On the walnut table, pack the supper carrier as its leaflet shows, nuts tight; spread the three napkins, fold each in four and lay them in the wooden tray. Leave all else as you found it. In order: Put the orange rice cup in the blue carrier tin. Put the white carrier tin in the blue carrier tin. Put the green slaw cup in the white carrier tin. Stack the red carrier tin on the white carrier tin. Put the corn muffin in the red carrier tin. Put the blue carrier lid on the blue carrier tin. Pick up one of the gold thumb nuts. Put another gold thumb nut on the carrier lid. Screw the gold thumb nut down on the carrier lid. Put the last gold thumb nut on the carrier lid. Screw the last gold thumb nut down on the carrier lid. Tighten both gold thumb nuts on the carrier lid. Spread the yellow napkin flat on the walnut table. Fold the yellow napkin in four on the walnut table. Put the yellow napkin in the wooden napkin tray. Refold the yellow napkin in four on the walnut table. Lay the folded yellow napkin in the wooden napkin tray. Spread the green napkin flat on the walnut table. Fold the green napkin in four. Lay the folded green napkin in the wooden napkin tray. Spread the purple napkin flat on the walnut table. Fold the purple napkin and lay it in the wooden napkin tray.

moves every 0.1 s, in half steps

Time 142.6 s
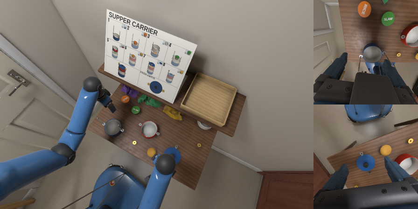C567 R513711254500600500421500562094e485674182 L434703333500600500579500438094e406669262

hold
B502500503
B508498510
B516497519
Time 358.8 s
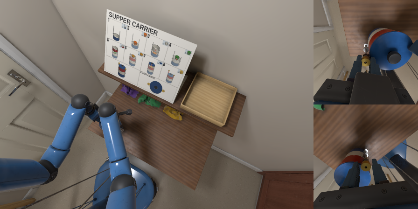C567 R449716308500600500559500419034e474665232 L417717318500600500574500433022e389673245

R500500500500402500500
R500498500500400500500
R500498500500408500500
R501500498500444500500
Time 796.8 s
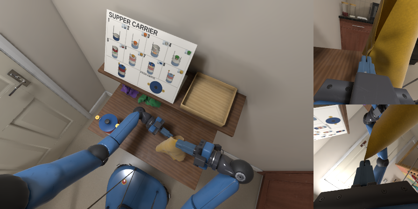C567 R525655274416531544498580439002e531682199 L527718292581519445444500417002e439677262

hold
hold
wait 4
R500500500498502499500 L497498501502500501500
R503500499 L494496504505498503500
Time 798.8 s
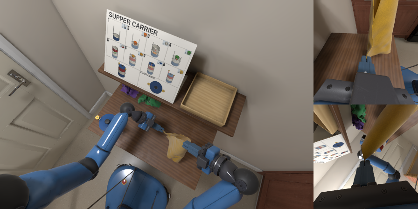C567 R534659274434550556489567427002e531682198 L513710300578556471454519413002e428683248

R520514505489516495500 L482480511520494514500
R519514507491516496500 L481480513520494514500
R521514508492518494500 L481480513520492514500
R519514507492518494500 L482478514520492514500
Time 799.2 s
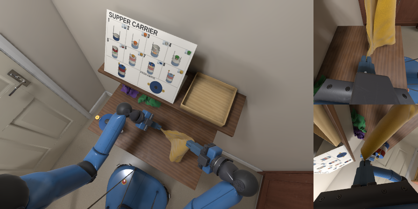C567 R538662275444557560482562424002e530682198 L509705303572567485456527414002e427684245

R520514505492516494500 L482476514520492514500
R522514506489516495500 L481478513520492514500
R522516506489518495500 L479478512520492514500
R519516507492518494500 L480476515520492514500
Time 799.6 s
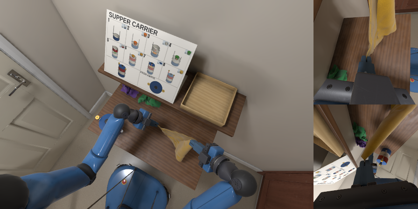C567 R543665277453563562475558423002e530683198 L505701305566575498458535416002e426684243

R519514507492516494500 L482478514518494513500
R519514507494516493500 L482478514519494511500
R520518509497516492500 L486480516522492510500
R519520511501514489500 L489482515523490508500
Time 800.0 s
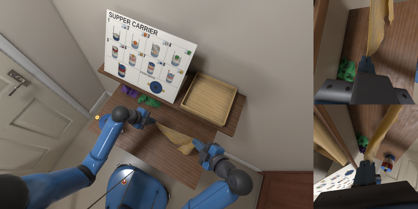C567 R547669279466568565468557424002e528683197 L501696309558580516459545421002e426684242

R516522512505512489500 L493482514522490506500
R516522514508512488500 L495482515522490506500
R517522515509512486500 L497484516522490504500
R517522515509512485500 L495484515522488504500
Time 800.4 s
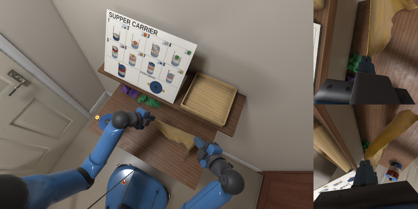C567 R551675282478567571467564430002e524684193 L500692313553578533463556426002e425685239

R517524515509512485500 L495484515522488504500
R517522515509512486500 L496484514522490504500
R517522515509512486500 L495482515523490502500
R517524515509512486500 L497482516523490502500
